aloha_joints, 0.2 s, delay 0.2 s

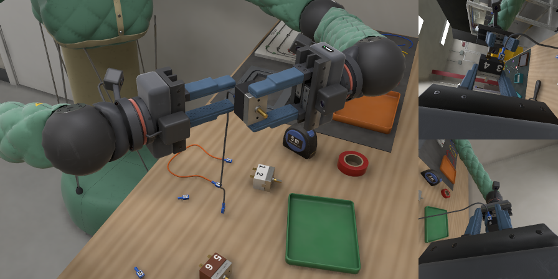R joints 72 18 -53 67 -41 65 -157, 949 87 301, -18 98 -1, 1 1 100, 30. L joints 72 34 -53 71 141 -54 24, 1007 113 313, 18 -98 -1, -1 1 -100, 44. Torso joints 575. Camera 1431 -104 643, -73 26 -63, 33 94 0
[1.257, 0.585, -0.932, 1.244, 2.457, -0.934, 0.414, 0.40, 1.253, 0.317, -0.918, 1.165, -0.707, 1.128, -2.746, 0.27, 0.575]

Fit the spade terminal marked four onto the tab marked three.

[1.328, 0.665, -1.069, 1.290, 2.329, -0.901, 0.629, 0.31, 1.212, 0.425, -0.877, 1.267, -0.691, 1.159, -2.720, 0.27, 0.575]
